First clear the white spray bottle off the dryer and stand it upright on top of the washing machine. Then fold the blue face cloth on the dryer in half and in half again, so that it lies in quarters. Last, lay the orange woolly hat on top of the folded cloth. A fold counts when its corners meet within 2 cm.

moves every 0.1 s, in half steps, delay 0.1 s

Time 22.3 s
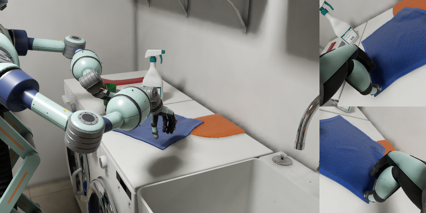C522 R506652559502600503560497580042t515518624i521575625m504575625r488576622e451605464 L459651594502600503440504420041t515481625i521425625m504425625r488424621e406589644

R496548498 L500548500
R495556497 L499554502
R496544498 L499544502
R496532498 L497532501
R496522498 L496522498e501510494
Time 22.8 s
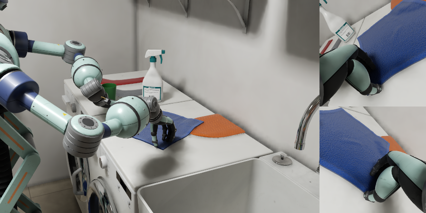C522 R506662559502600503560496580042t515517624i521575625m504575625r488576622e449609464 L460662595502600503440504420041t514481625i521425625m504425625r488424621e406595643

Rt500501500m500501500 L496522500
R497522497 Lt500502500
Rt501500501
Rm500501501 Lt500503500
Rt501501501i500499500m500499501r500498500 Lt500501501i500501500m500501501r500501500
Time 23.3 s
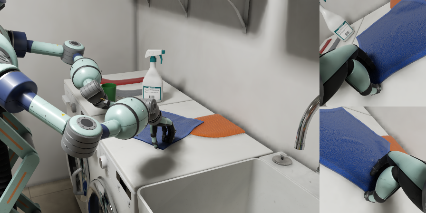C522 R506662559503600503560496580042t514518624i521575625m504575625r488576622e450609465 L459662595503600502440504420040t515480624i521425625m504425625r488424621e406595643

R500522500t501504500i500495500m500496500r500495500 L501520503t500498501i500504500m500504501r500505500
R502522501m500495500r500495500 L502520505
R503522503i500495500m500495500r500495500 L502520505t500496500i500504500m500505500r500505500
R503522503i500495500m500495500r500495500 L503522508i500504500m500505500r500505500
R503522503i500495500m500495500r500495500 L503522508i500504500m500505500r500505500
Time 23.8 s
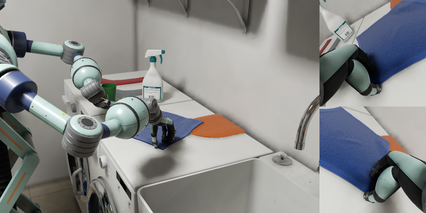C522 R506662559502600502560497580039t515516624i521569625m504569625r488569622e450609466 L460662595503600502440503420037t514482624i521429625m504430625r488430621e406594643

R503522503i500495500m500495500r500495500 L504522511i500504500m500505500r500505500
R504522506i500495500m500495500r500495500 L504522511i500504500m500505500r500505500
R504522506i500495500m500495500r500495500 L504522511t501493500i500504500m500504500r500505500
R503522503i500495500m500495500r500495500 L504522511i500504500m500504500r500505500
R503522503t500507500i500495500m500496500r500495500 L504522511t501496500i501504501m500504501r500505500
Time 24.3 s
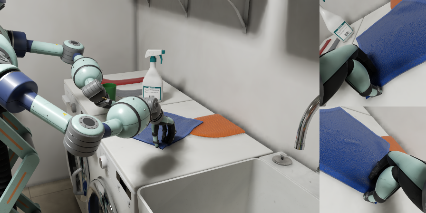C522 R507662561503600503560496580031t515516624i521562625m504562625r488561622e451609467 L461662596502600502440503420036t514487625i520435625m504437625r488438622e405594644

R503522503t500507500i500495500m500496500r500495500 L504522511i501504500m500504500r500505500
R503522503t500508500i500494500m500496500r500495500 L505522509i500505500m500504500r500505500
R503522503t500509500i500494500m500496501r500494500 L503522508i500505500m500504501r500505500
R503522503t500509500i500494500m500496501r500494500 L503522508t501494500r500505500
R503524503t501510499i500494499m500495500r500494500 L503522508i500504500m500504501r500505500
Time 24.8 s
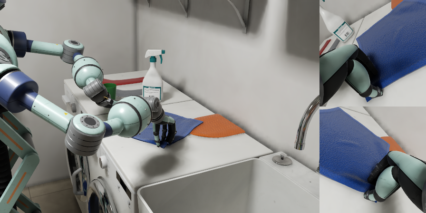C522 R508662562503600503560496580020t514519625i521554626m504555625r488552622e451609469 L462662598503600502440503420030t515489625i521443625m504444625r488446622e405594645

R501522503t501511500i500493499m500495500r500494500 L501518507i500504500m500504500r500505500
R495508496500502500500m500495500 L497506501502502501500i500504500m500504500r500505500
R487492485500504500500t501511499m500496500 L490488493502504501500i500504500m500504500
R477466474502506501500t501511499m500497500 L480460482502508501500i500504500m500504501
R467440463502508501500t500509499 L469438468502510501500i500504500m500504501e507468499
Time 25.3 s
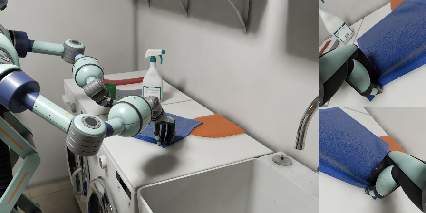C522 R507660560502600502562497579004t515529625i521549625m504548625r488547622e450608465 L461659597502600502437503422018t516483625i521449625m504451625r488453622e405592645

R456434453501510498500t500509500 L457432456502510501500t500492500i500501500m499500500e510468493
R451444449501510498500t501510498i500497499m500498499 L453442450501510498500t500480497i499507497m500503498e511478485
R449460443500508500500t502521493i499489496m500494497 L450456446500510500500t499492500i500501500m500501500e511486481
R450470442499508502500t504531487i498482492m501490495 L451464444499510502500t500495500i501496501m500497500r500496500e515472478
R446474440499508502500t504533485i497480490m501490494 L455470450500510500500t500497501e516458474
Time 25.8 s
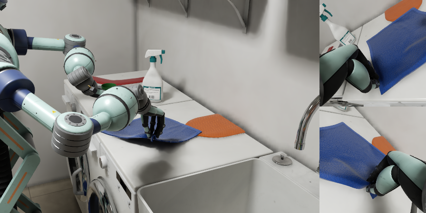C522 R495646547503600503568496573000t514534625i521549625m504548626r488547622e444599450 L450645584502600502430503428002t515471624i520455624m504453625r488452622e408585641

R444476439499508502500i497481491 L458478457502508501500t500493500m500497500e514460474
R450474446500508500500 L467480467t500493500e509466484
R461478456500506500500 L477486478500504500500t500493500e505476489
R469492468499504502500 L485498489t500493500e501490498
R480488477 Lt500493499i500496501
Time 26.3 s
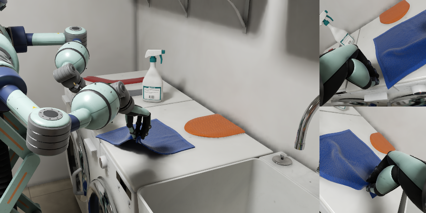C522 R484641534503600502572497569000t515534625i522549625m507549626r488547622e434591437 L443641577503600503427504432000t515464625i521453624m504450625r488449622e411576636

R488494488500502500500 L498498499t500496499i500498501
Lt501494498i500499500m500501500
Lt501494498i500501500
hold
hold
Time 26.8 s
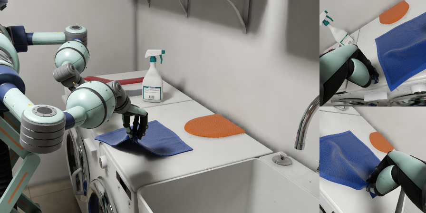C522 R482641533503600502573497568000t515534625i522549625m507549626r488547622e433590436 L443641577503600503427504432000t515461624i521450625m504451625r488449622e411576635

hold
R499500497
L499500497
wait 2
L496500498
hold
L499502497t500498499i500499500m500498500r499498500
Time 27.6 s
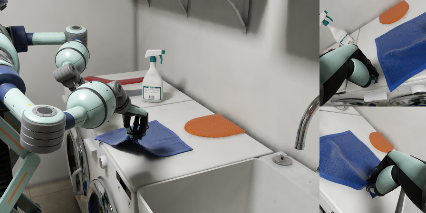C522 R483641533502600502573497568000t515534625i522549625m507549626r488547622e433590436 L443641577503600503427504432000t515460624i521450626m504451625r488449622e411576635

L505508494t500507500i500490501m500488501r499489501
L512516488t500518500i501482501m500480501r500484501
L516522483499498502500t500520500i500480500m500478500r501482500
L519528482r501489499
L518532484t500507500i499491499r500491499
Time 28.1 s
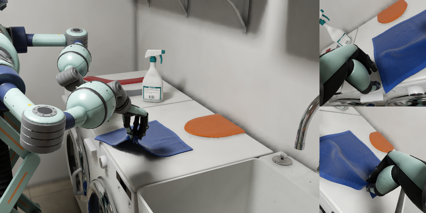C522 R483641533503600502573497568000t515534625i522549625m507549626r488547622e433590436 L447646574502600502428503431036t515479624i521430626m504427625r488429622e412579632

L515534487498498499500e498548495
L510536492e494562499
L506540496e489566504
L503540499e487564505
L500538500500498500500e488554503
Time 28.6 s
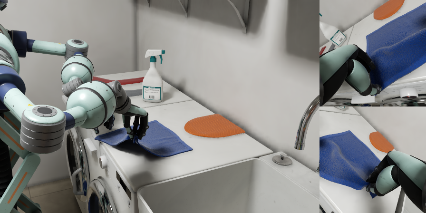C522 R483641533503600502573497568000t515534625i522549625m507549626r488547622e433590436 L450656572501600502428502430042t515482624i521425625m504425625r488424622e411593630

L500532500
L498524499
L498518499
L505510504
L513506515
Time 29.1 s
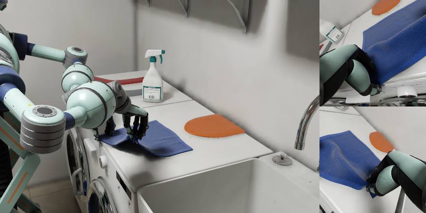C522 R483641533503600502573497568000t515534625i522549625m507549626r488547622e433590436 L451662573502600502429503430041t515482624i521426625m504426625r488424622e410598630

L520506523501500498500
L522506523503500497500i501498500m500497501
L519508522503500497500i501497501
L514508517503498497500t501497500
L509508513503498497500t501497500i500502501m500502501r500503500
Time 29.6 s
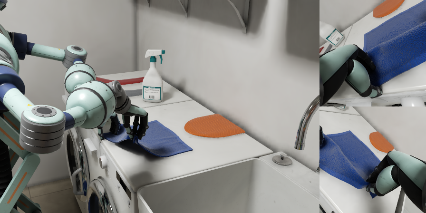C522 R482641532503600502573497568000t515534625i522549625m507549626r488547622e433590436 L456662577504600504429506430050t514491625i521425625m504426625r488424622e409597632

L508510512t501496500i500505500m500504501r500505500
L508510512t501497500i500506500m500504500r500505500
L506510511t501497500i500506500m500505500r500505500
L505510509t501497500i500505500m500504500r500505500
L503508508t501496501i500505500m500504501r500505500
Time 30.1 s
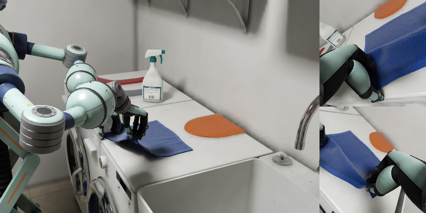C522 R482641532503600502573497568000t515534625i522549625m507549626r488547622e433590436 L457662579505600505429507430051t514499624i521434625m504433625r488432622e409597633

L503510508t501497501i500505500m500504501r500505500
L505510509t501497501i500505500m500504501r500505500
L503510508t501498500i500505500m500504500r500505500
L503510508t501498500i500505500m500504500r500505500
L503510508i500505500m500504501r500505500e499500502
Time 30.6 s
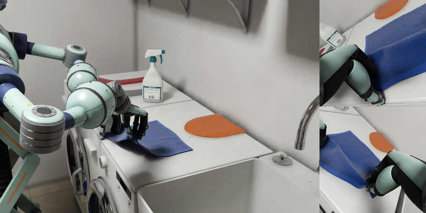C522 R482641532503600502573497568000t515534625i522549625m507549626r488547622e433590436 L458662580505600505429507430050t514506624i521441625m504441625r488440622e409597634

L503510508t501497501i500501500m500504501r500505500e499500502
L503510508i500499500m500504501r500505500e499502502
L503510508t501496501m500504500r500505500
L503510508t501496501m500504500r500505500
L503510508t501488503i500501500m500499500r500503500
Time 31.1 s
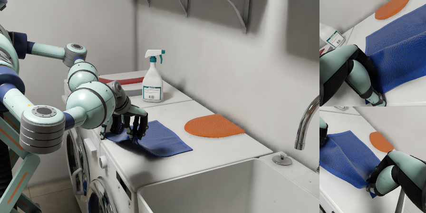C522 R482641532503600502573497568000t515534625i522549625m507549626r488547622e433590436 L460662581505600505429507430049t514511623i521445624m504448624r488448622e409596634

L503510508t501476503i499507498m500501499
Lt502463502i499511495m500503498
L501502507500502500500t502460502i499511495m500504498
L500488509503506499500
R500500500500504500500 L500468513503510499500t502464501
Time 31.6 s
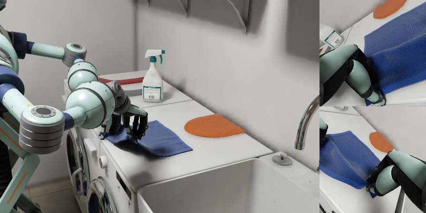C522 R482641532503600502573496568000t515534625i522549625m507549626r488547622e433590436 L459661581504600504427506432025t515495626i520458619m504452621r488449622e409595635

R496500498500510500500 L494450508500518500500t501474498m500501500r500501500
R488498492500516500500 L483438499500522500500t501481493i499509499m500508500r500504500e494458532
R482498487500524500500 L473434496499524502500t500492496i500505501m500506501e492456532
R482498487500526500500 L471440496499522502500t500497498i500503501m501503502e489464533
R484500491500524500500 L474452499499518502500t501494498e488474530
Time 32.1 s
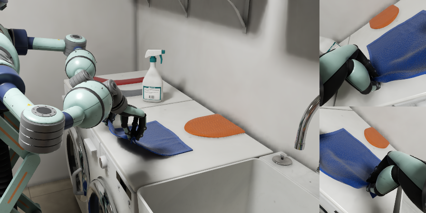C522 R480641531503600502583497556000t515534625i522549625m507549626r488547622e432590435 L455647582504600503416505447002t515475624i521458622m504458623r488453622e407585643

R489500495500520500500 L478466501499514502500e490482522
R493498497500514500500 L483474499499512502500e491484520
R494498495500508500500 L487482499499508502500
R494500495500504500500
hold
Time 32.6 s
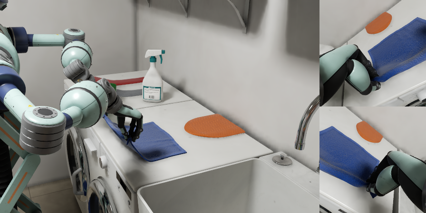C522 R479641530503600501589497546000t514534625i522549625m507549626r488547622e433590435 L452641582503600502411503454002t516475623i521458623m505457624r488453622e406581647

hold
hold
hold
hold
R513498506 L511496505
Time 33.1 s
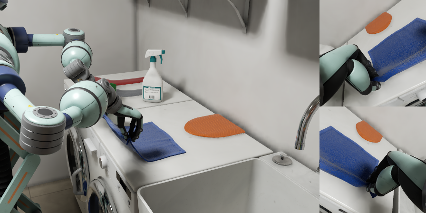C522 R479641530503600501589497546000t514534625i522549625m507549626r488547622e433590435 L452641582503600502411503454002t516475623i521458623m505457624r488453622e406581647

R529496513 L528496515
R550494525 L549494527
R562494533499500502500 L561494535499498502500
R567498535 L568498538e497498507
R567504535e548536568 L567506537499500502500e498502504
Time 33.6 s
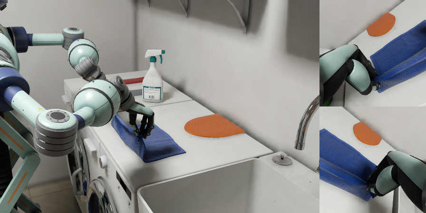C522 R492640537502600501589498546000t514534625i522549625m507549626r488547622e440597445 L465640589502600501411502454002t516475623i521458623m505457624r488453622e405579649

R564518534500498500500 L562516533e502512496
R563524531500498500500 L560522532498500499500t501492498i499504498m500501499
R555546528 L553546529t501488497i499506497
R550550525498500499500 L548550524499498502500t501485496i499507496m500502498
R538552518 L538550518t501483495i499509495m500503498
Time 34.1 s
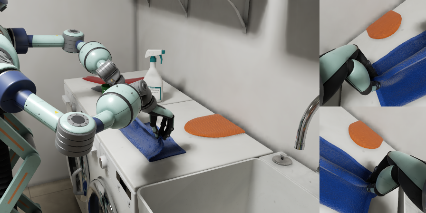C522 R509649545500600500588500547000t514534625i522549625m507549626r488547622e448604457 L481649598500600501412500453002t516474623i521458623m505457623r488453622e405584648

R527544513500500500500 L529544513t502480494i498510495m500504498
R518534508 L518534508t502478493i498512494m500505497
R511522505 L510522507t501486496i499508496m500502499
R504510502 L503510503t500494499i499503499m499500500
R500502500
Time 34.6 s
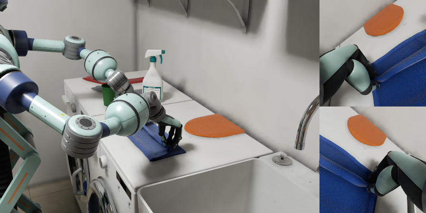C522 R514657547500600500588500547000t514534625i522549625m507549626r488547622e449607462 L487658601500600500412500453001t515474623i519457623m505458623r488453622e406589645

hold
L496498498
hold
Lm501500500
hold
R496496498
hold
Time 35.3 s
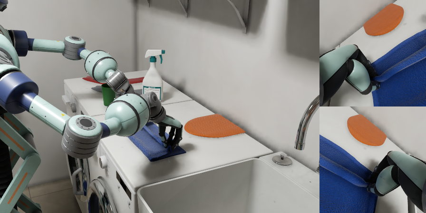C522 R514658548500600500588500547000t514534625i522549625m507549626r488547622e449607462 L487658600500600500412500453002t515474623i520457623m505457624r488453622e406589645

hold
hold
R504498502 L505498503e507500485
R510498507 L513498506
R512498508 L515496507
R506500505t504531486i497482491r500501500 L506500505t501494499
